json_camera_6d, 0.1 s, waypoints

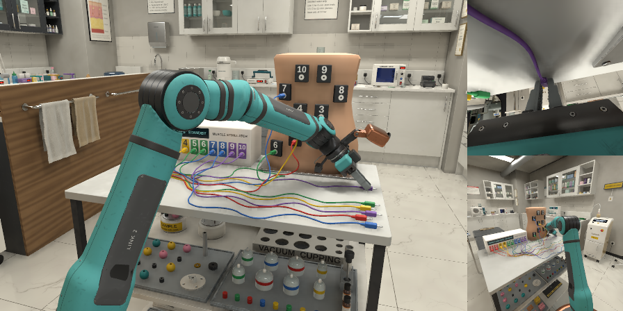R 419 93 1120, 67 74 -1, 29 -26 92, 12. Camera 411, 0 -96 -27
{"arm": {"position": [0.419, 0.093, 1.120], "rotation": [-0.679, 0.622, 0.390, 0.294, -0.256, 0.921], "gripper": 0.012}}

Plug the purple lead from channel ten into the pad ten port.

{"arm": {"position": [0.414, 0.066, 1.115], "rotation": [-0.676, 0.620, 0.397, 0.302, -0.258, 0.918], "gripper": 0.000}}
